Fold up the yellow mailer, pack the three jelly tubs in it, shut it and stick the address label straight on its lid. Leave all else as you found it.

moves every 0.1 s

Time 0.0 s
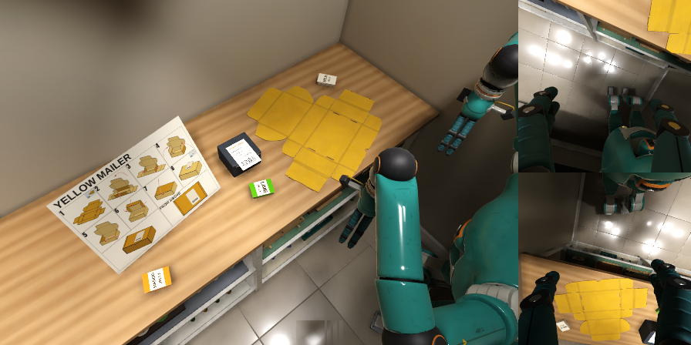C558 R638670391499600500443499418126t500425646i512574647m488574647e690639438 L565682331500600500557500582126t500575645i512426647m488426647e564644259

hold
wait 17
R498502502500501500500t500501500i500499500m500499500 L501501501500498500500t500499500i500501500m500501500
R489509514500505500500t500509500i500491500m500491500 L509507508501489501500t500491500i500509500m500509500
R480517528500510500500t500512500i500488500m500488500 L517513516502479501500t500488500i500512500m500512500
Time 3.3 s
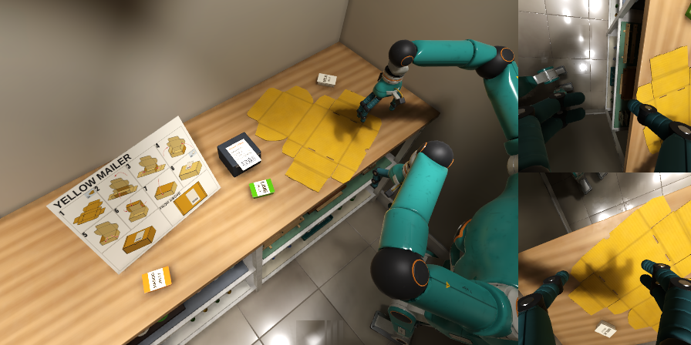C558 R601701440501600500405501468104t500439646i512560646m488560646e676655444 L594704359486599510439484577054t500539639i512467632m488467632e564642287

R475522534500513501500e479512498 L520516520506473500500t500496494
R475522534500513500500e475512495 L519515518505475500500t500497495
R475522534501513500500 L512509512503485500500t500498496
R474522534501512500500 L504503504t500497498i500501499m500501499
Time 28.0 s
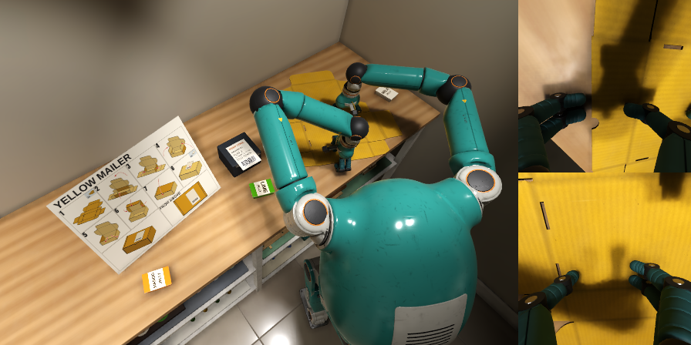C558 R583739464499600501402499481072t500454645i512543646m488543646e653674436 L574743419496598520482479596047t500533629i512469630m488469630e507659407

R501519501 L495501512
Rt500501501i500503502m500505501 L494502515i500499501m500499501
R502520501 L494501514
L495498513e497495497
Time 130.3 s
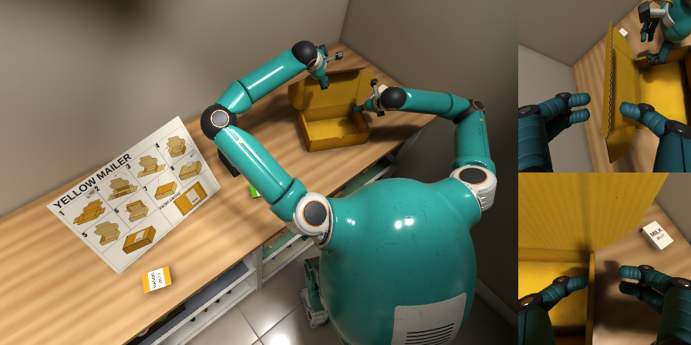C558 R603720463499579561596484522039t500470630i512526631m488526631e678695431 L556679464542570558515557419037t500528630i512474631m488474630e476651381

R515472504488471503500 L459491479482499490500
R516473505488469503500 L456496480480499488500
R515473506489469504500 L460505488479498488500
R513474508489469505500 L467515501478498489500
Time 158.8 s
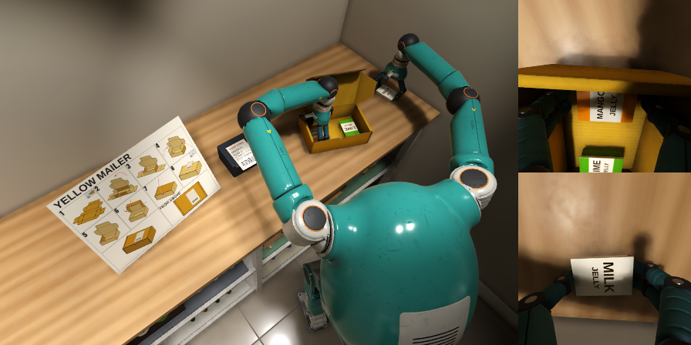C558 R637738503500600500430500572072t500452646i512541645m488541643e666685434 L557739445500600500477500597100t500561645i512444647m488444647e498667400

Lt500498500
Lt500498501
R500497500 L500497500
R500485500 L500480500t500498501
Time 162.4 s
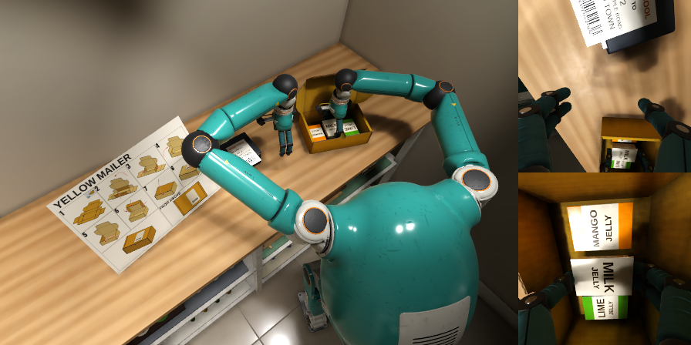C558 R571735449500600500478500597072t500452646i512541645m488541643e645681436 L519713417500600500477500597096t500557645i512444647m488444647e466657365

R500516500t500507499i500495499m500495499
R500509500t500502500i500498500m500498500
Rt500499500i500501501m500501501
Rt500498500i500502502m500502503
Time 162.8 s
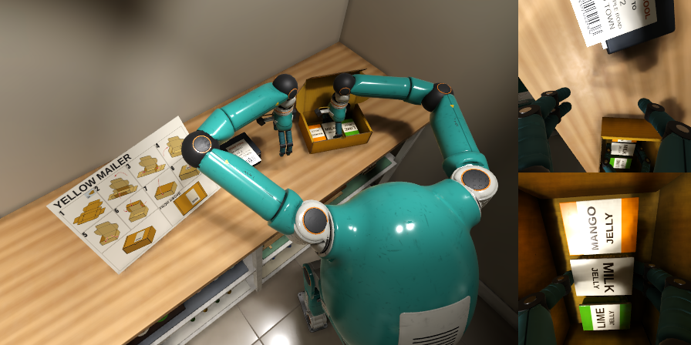C558 R571738450500600500478500597075t500451646i512543645m488543643e645683437 L519713417500600500477500597096t500557645i512444647m488444647e466657365

Rt500497500i500503501m500503503
Rt500496500i500504501m500503503
Rt500490500i500511500m500512501
Rt500494500i500511501
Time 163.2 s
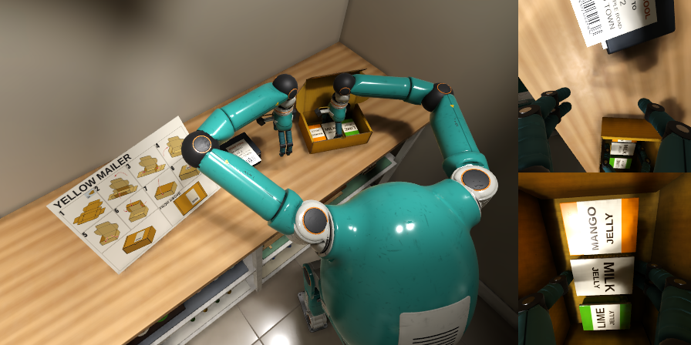C558 R571738449500600500478500597089t500444646i512550647m488550647e645683437 L519713417500600500477500597096t500557645i512444647m488444647e466657365

Ri500508500
Ri500504500
Rm500503500
Rm500503500
hold
hold
Rm500502500
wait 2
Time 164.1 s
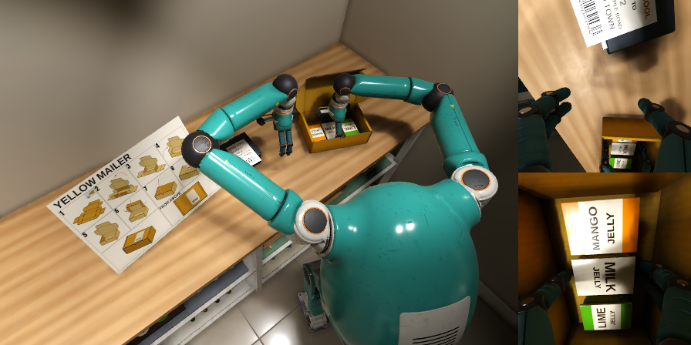C558 R571738449500600500478500597096t500443646i512556647m488556647e645683437 L519713417500600500477500597096t500557645i512444647m488444647e466657365

R500477501 L485497515500500490500t500492500i500509500m500508500
R501455500t500504500i500496500m500498500 L472494531500500481500t500488500i500512500m500512500e489510487
R504449496499500501500t500512500i500489500m500489500 L478492540500500477500i500512498m500512499e495510498
R510457491498500502500i500489500 L497491544501501477500t500493499i500512491m500512492e504510515
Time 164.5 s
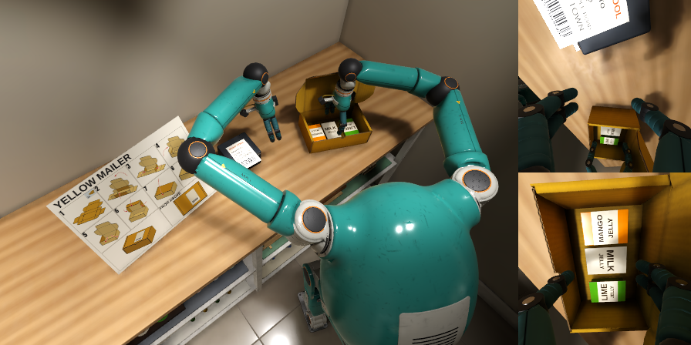C558 R572721448499600499478500597084t500450646i512550647m488551647e646676436 L512710430527596500478507597074t500546645i512456645m488455646e463660363

R523469483497500504500t500509499i500489495m500489498 L511490547501501477500t500496498i500513486m500512487e510511526
R535479478496500507500t500504498i500488489m500489491 L516489549500500477500t500496496i500511487m500512486e516511533
R543484486495500508500t500503497i500487485m500488487 L517489549500500477500t500494492i500504493m500504493
R547484498495500508500t500505494i500490488m500488486 L517490548501500477500t500490488i500503496m500503495
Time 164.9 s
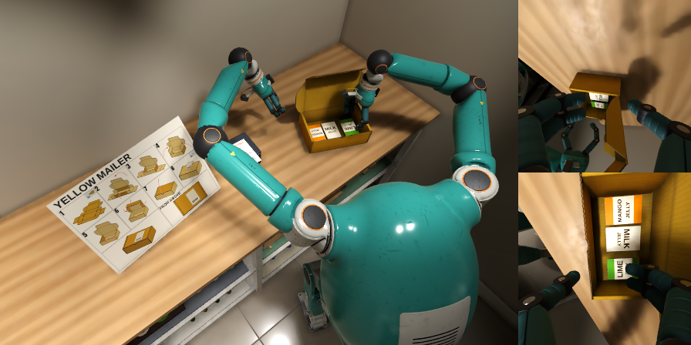C558 R588711442489599494477503597061t500457643i512533635m488535637e663673433 L520705451558582499482514597054t500540639i512468632m488468632e470665377

R546485506495500507500t500508490i500497493m500496493e549498484 L515491545501500479500t500489492i500501500m500500499
R544486510496499507500t500511487i500499498m500497496e544497482 L514491543501500480500t500489499i500506498m500506498
R545484512496499507500t500511495i500497499m500498499 L511493531501500486500t500502500i500500499m500501499
R548483513495500507500t500497501i500499500m500499498 Lt500502496
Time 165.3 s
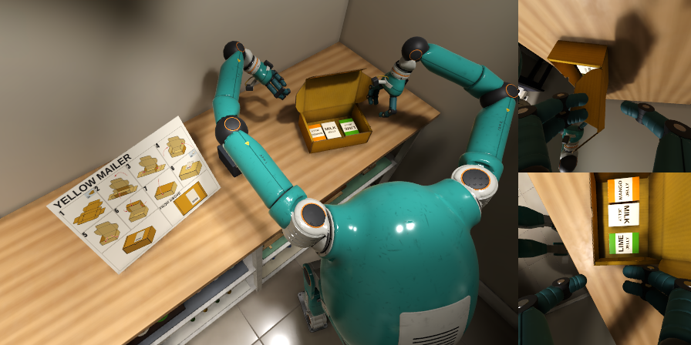C558 R607704446478597488476507597044t500469633i512530630m488531631e683672426 L526702466576565499487517598043t500531634i512471630m488471630e482673392

R550483513495500508500t500498499 L500499503500499498500t500502495i500498500m500498500
R550482514496500508500t500499496 Lt500496499i500504499m500504499
R548483515495500508500t500504497i500499500m500498500 L499501500500500500500t500501501i500500501m500499501
R544485516495499508500t500509499i500493498m500492498 Lt500499499i500502500m500502500
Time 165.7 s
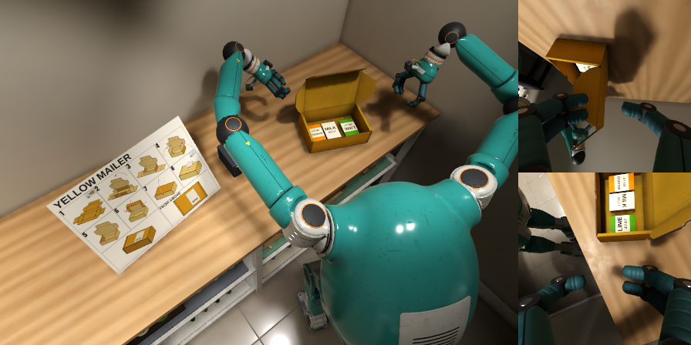C558 R628697452465592481475510596044t500468631i512529630m488530630e697672416 L525702466576565499487517598043t500531632i512471630m488471630e483673393

R530490519496499508500t500500499i500501500m500500501 Lt500501498i500498501m500498501
R511495523496500508500t500499499m500502501 L500500500
R490502529495500507500e480506518
R473507533495500507500e469506525 Lm500499500
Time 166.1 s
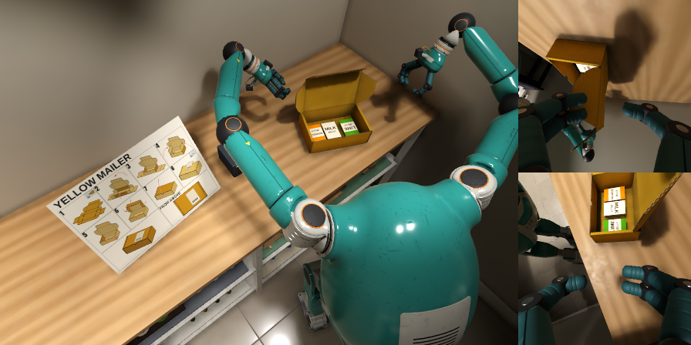C558 R630695463455586474473514595044t500469630i512530630m488530631e695674418 L526702466576565499487517598044t500532630i512470631m488470631e483673393

R462509535496500508500m500501500
R459510535496500508500
R460511535496500508500
R461511535497500508500
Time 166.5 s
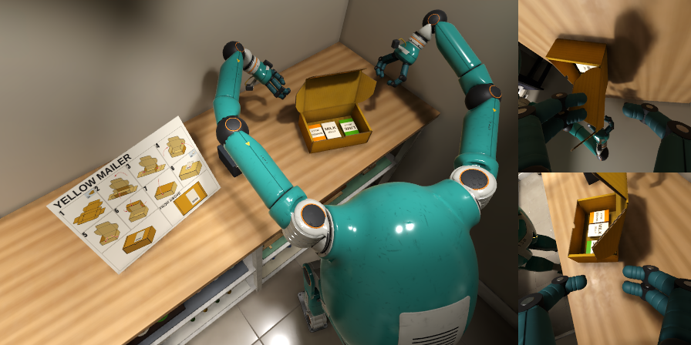C558 R613699478445577469470517594045t500469630i512530630m488530631e676678430 L526702466576565499487517598044t500532629i512470631m488470631e483674393

R470508527498500506500
R485504513499500503500
hold
hold
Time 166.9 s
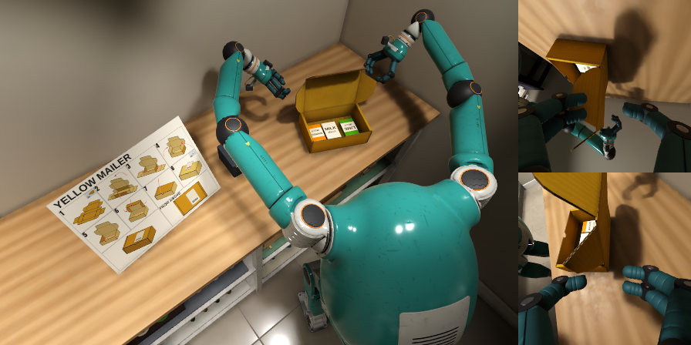C558 R607701483442575467469517593045t500469630i512530630m488530631e663679434 L526702466576565499487517598044t500532629i512470631m488470631e483674393

hold
R492500500 L506500501
R483500498 L512500501501500500500
R480499495501498501500 L516499499501501500500
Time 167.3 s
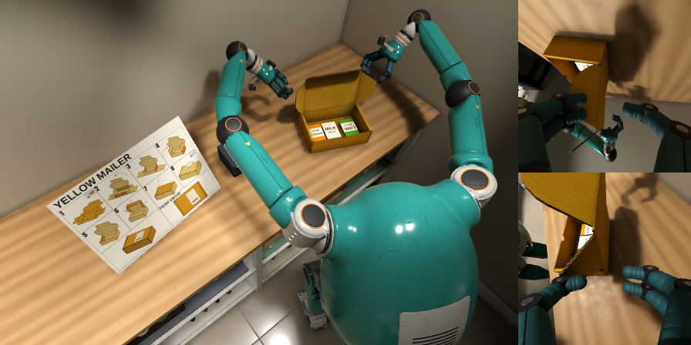C558 R602701482442575467469517594045t500469630i512530630m488530631e662679434 L529702467576565500487516598044t500532629i512470631m488470631e483673393

R483499493501496501500 L516498496501503500500
R485498489500494501500 L517497491501506499500
R485497486500492501500 L518496487500509499500
R486497486499491502500 L518496487500510498500
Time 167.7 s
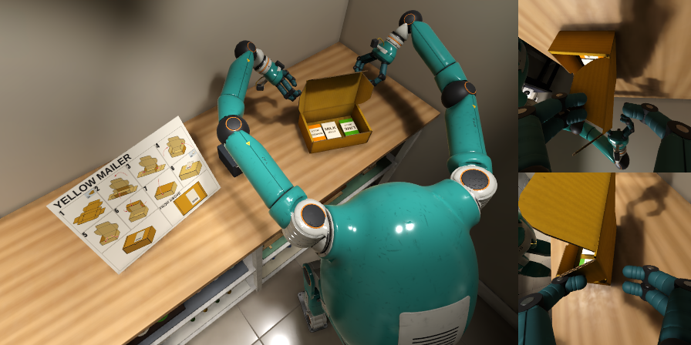C558 R596700477444574462459516590045t500469630i512530630m488530631e660679435 L536700462576564492497516599044t500532629i512470631m488470631e483673393

R486497488499490502500 L519496490500510498500
R486499492500489502500t500499500 L517499496500510498500
R485500495500489502500 L516500501501511498500
R486501496501491502500t500499500 L516501503503510499500
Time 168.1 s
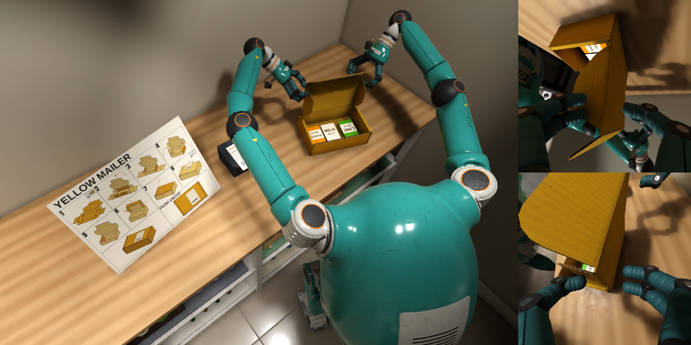C558 R590699474449572453445515582045t500468629i512530630m488530631e651679436 L543700461576562481513514598045t500532629i512470631m488469630e490674397

R489502495504492503500e493498501 L515502500505508500500
R494503491509495504500e520503499 L511504494510505502500
R499505488513498504500e540509496 L506507490514502503500
R502508485516500505500e549512493 L503509486517500504500
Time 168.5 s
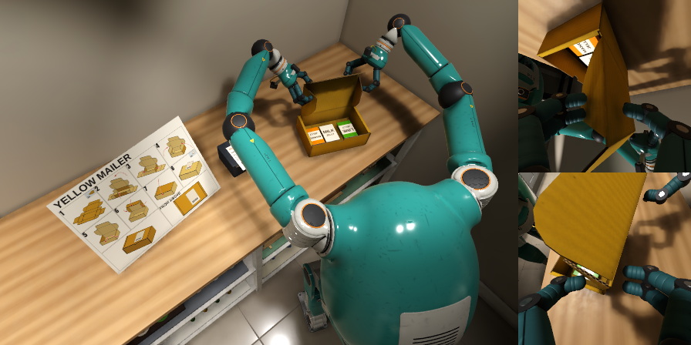C558 R588701470448576461439500580046t500468629i512530630m488530631e658680435 L547702458573567486519499598045t500532629i512470631m488468631e487673396

R503509483518500507500t500501501e551512489 L503510483519499505500m500502500
R504508481520499508500e552509484 L504508482521499505500
R505510480520499508500 L505511481522500505500
R504509481519499508500 L505510481522500505500
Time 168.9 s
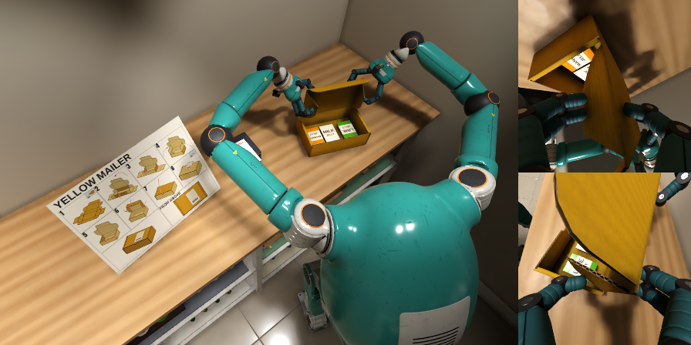C558 R590705463439577483441470575046t500468629i512531630m488530631e679685429 L549706451567573510520469593045t500532629i512470631m488469631e473672383

R503509482518498508500 L504510483521500505500
R503510483517498507500 L504510484519500504500e483494475
R502509484517498507500i500498501 L504510485518500504500t500499500
R502509484516498506500 L503509485518500504500
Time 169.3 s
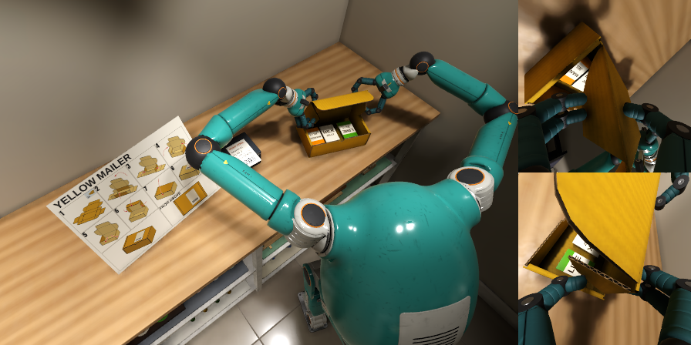C558 R591709457431572502444445562046t500469630i512532631m488530631e693687421 L550710445562572531523445581045t500532630i512470631m488469631e465669372

R503510484516498505500i500497500 L503510486518500504500
R503509485517499505500 L503510487518500504500
R503510486517500504500 L503510487517500504500
R502507488513500503500 L503508489513500503500
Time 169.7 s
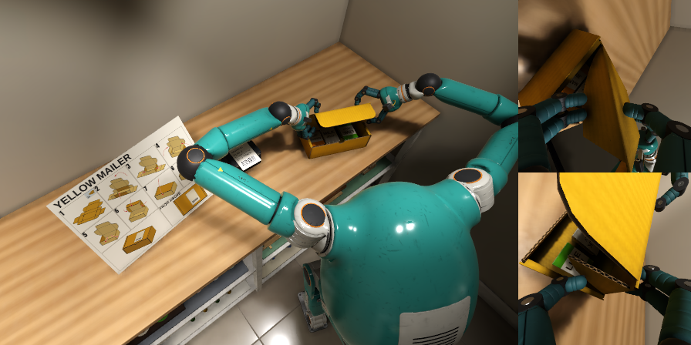C558 R593712452427566517447430548046t500468630i512532631m488530631e703686413 L551714440559566547526429566045t500532630i512470631m488470631e461669363

R500504493507499502500i500496499 L502504494507500502500
hold
hold
Ri500496499
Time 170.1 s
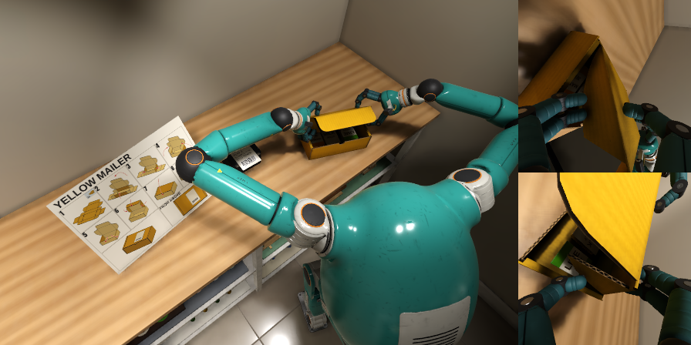C558 R593713450426564520448426543046t500468630i512531631m488530631e705686411 L552715439558564551527426561045t500532630i512470631m488470631e460669362

R507497503t500498501i500499500m500503501 L498499501497502502500t500501500i500498500m500499500
R521491507500500499500i500499501 L495497500492507507500
R526482508500497496500t500501500i500497499m500498499 L494495499489511511500t500501500
R517471502500492492500t500505498i500495498m500494498 L494495499488512512500m500499500
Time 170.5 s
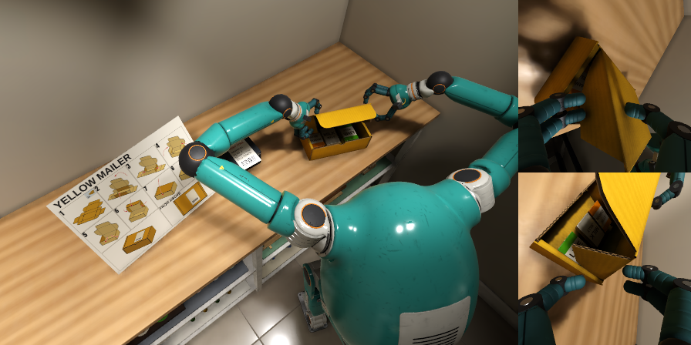C558 R601708452428567518444428541046t500467630i512530631m488531631e708683407 L549714438555575537542437566049t500534630i512468631m488468631e462668365

R503462494499487487500t500509497i500493497m500491497 L494496499489513513500m500500501
R491457487499483483500t500500499i500502500m500501500 L494496500492513514500t500499500m500500501
R484460481499481482500e454483538 L494496501496513515500e517487519
R480471475498480482500e450480534 L495497502500513516500e516486516
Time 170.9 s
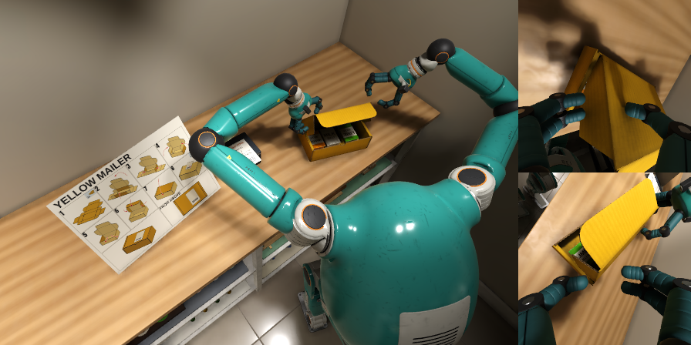C558 R597691445443582500420445524043t500470629i512529630m488529630e695678419 L546712438543589519566456561049t500534630i512468631m488468632e468664373

R477485470496479483500e449484530 L496498502502513517500t500498500e516488515
R472499465495479484500 L496498503504514518500e516491515
R470507461495479484500 L497499503504512515500
R469510459494478485500 L498500501
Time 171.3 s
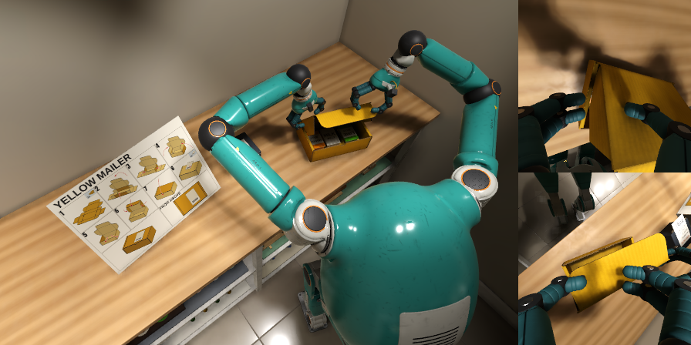C558 R587690431465592482406465502045t500469629i512530630m488530630e673673431 L545711439526595517583469546049t500534630i512468631m488468632e474660379

R468512459493478485500
R468514460493478486500e441493509 Lt500499499
R473521466493478486500e449490503
R483533479491478487500e458497501
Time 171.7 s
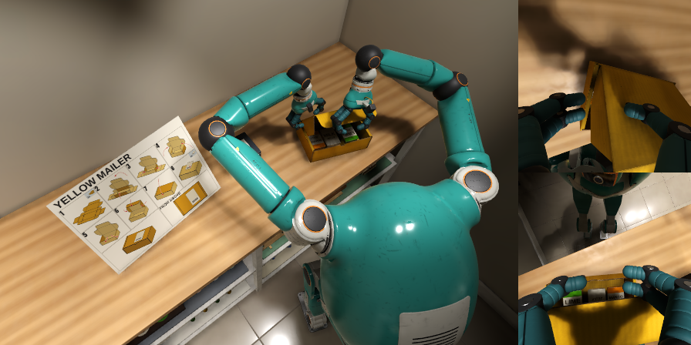C558 R574699413499593464406488469045t500469629i512530630m488531630e648670435 L545712439525595517584470545048t500533630i512468631m488468632e474660379

R492534493492483490500e472506501 Lt500499500
R496519506496491496500e486502500
R498509509e498496499 L501502499
R499511506503500502500e506494499 L502504495t500500501
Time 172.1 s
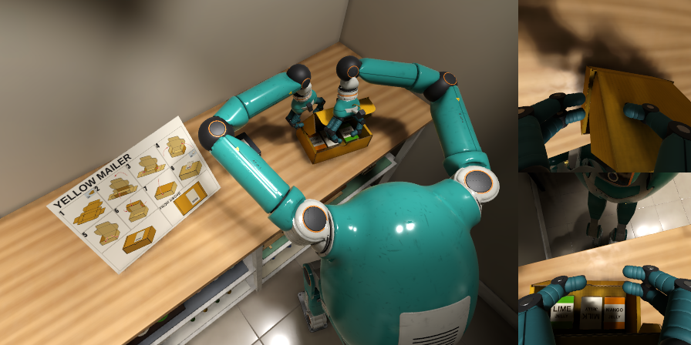C558 R573707413510591460410492458045t500468629i512530630m488531630e640670435 L544711439525595518584470546047t500532629i512468631m488468632e474660379

R499519501505501503500 L503508491
R500523498506501504500 L503511490t500500502
R500525499508501505500t500500501 L503513490t500500502
R500524502509501505500 L503513491499501501500
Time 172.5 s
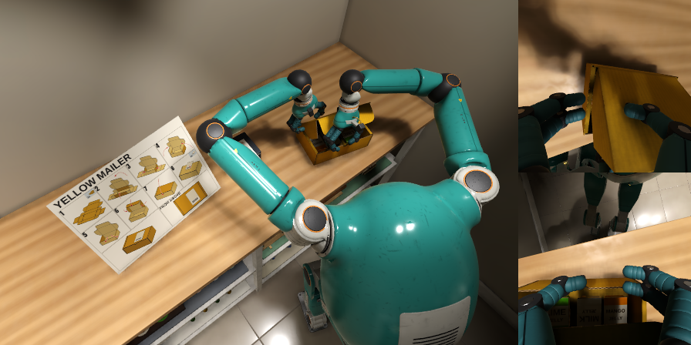C558 R573718413504595471410491458045t500469629i512530630m488531630e644672435 L545714436525595518583469546048t500533629i512468631m488468632e473660378

R499518506510501506500 L502511493t500500502
R497510512512501507500 L501509495t500500503
R496503517514501507500m500500501
R496500519515502507500
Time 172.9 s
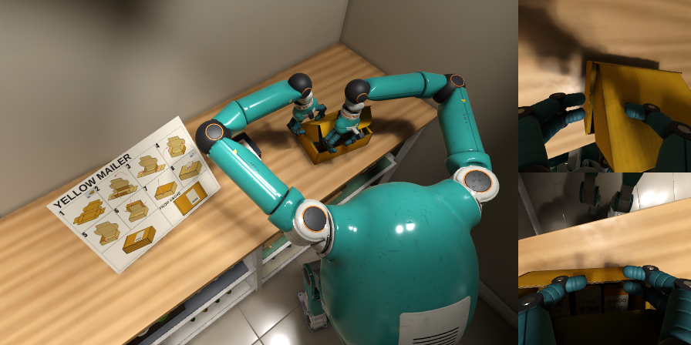C558 R572722417496599486410490456045t500469630i512530630m488531631e648673435 L546715435526595518583469545049t500534630i512468631m488468632e472661378

R496498519516503508500
R496498518515503509500m500499500
R497497516514503508500 L502509496t500498502
R498497513512504507500m500498499 L502511495
